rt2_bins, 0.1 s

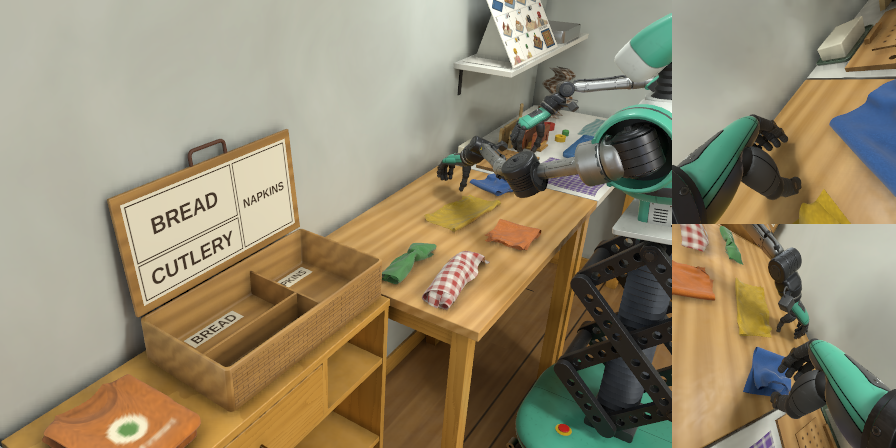R 459 -290 944, 2 1 -100, 70 71 2, 31, tips 15 24 124, 21 69 126, 4 70 125, -12 70 121, -27 72 109. L 635 -135 835, 15 -8 -98, -88 45 -17, 57, tips 15 -11 124, 21 -83 126, 4 -82 126, -12 -83 122, -27 -85 109. Base. Camera -218 1688 1712, 53 -71 -46, -80 -59 0

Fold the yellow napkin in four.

0 128 128 128 128 128 128 174 128 128 128 128 128 128 128 128 128 128 128 128 128 128 128 123 130 132 129 130 115 121 128 129 128 128 127 128 128 128 128 128 128 128 128 129 128 128 128 128
